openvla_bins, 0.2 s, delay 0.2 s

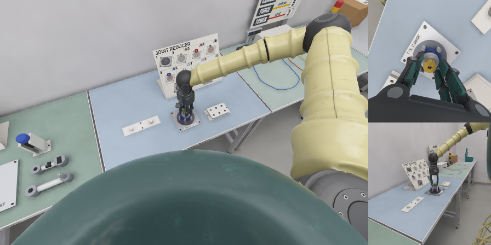R 9 -71 924, 1 51 86, -69 -62 37, 38. Base. Head -12 60. Camera 851, 0 -51 -86

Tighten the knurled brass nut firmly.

128 128 128 126 89 58 85 128 128 128 128 128
